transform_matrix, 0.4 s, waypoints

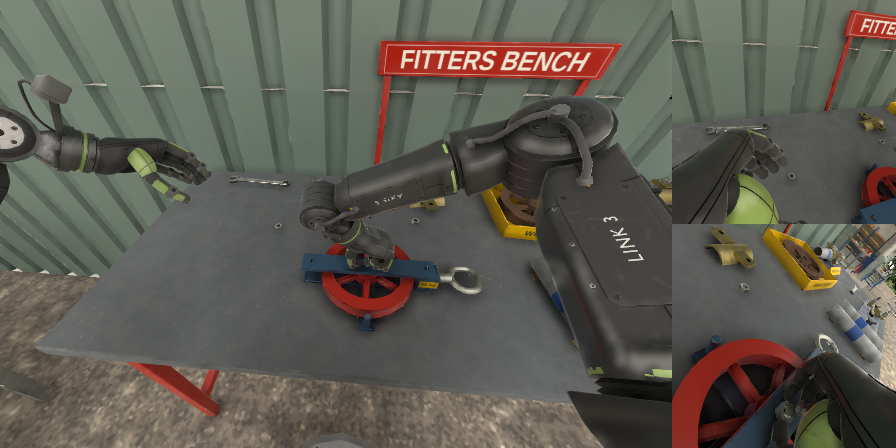R 446 -124 57, -1 0 -100, 14 -99 0, 12, tips 17 28 106, 18 66 108, 6 44 74, -10 40 66, -22 39 59. L 534 211 240, -13 -66 -74, -98 20 -1, 61, tips 15 -9 125, 21 -85 126, 4 -85 125, -12 -85 122, -27 -87 109. Base. Head -7 42. Camera 106 -8 496, 74 -9 -67, -12 -99 0
right matrix: 0.990 0.139 -0.013 0.446 0.140 -0.990 0.002 -0.124 -0.012 -0.004 -1.000 0.057; gripper: 0.012; thumb: 0.017 0.028 0.106; index: 0.018 0.066 0.108; middle: 0.006 0.044 0.074; ring: -0.010 0.040 0.066; little: -0.022 0.039 0.059
left matrix: -0.153 -0.980 -0.125 0.534 -0.723 0.198 -0.662 0.211 0.674 -0.011 -0.739 0.240; gripper: 0.061; thumb: 0.015 -0.009 0.125; index: 0.021 -0.085 0.126; middle: 0.004 -0.085 0.125; ring: -0.012 -0.085 0.122; little: -0.027 -0.087 0.109
base: 0.000 0.000 0.000
head: -0.123 0.730

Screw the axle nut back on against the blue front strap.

right matrix: 0.530 0.848 -0.008 0.448 0.848 -0.530 0.004 -0.125 -0.001 -0.009 -1.000 0.057; ring: -0.010 0.040 0.065; little: -0.021 0.039 0.059
left matrix: -0.153 -0.980 -0.125 0.534 -0.724 0.197 -0.661 0.211 0.673 -0.011 -0.740 0.240; index: 0.021 -0.084 0.126; little: -0.027 -0.086 0.109
